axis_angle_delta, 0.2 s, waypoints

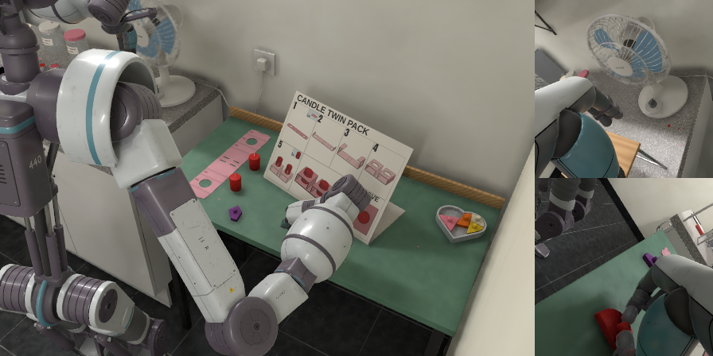R 285 -541 813, 31 1 -95, 4 100 2, 2, tips 24 40 133, 27 70 134, 9 54 81. L 502 11 1187, 0 0 -100, -88 -48 0, 119, tips 21 14 152, 30 -130 154, 6 -130 154. Base. Camera -720 -657 1911, 73 16 -66, 21 -98 -1

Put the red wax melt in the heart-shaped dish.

right position: 0.0 0.0 0.3; rotation: -0.70 -0.71 0.03 0.1; gripper: 0.0; thumb: 0.1 0.5 -0.2; index: 0.0 -0.3 0.0; middle: 0.0 0.1 -0.2
left position: 0.0 0.0 0.0; index: 0.0 0.0 0.0; middle: 0.0 0.0 0.0
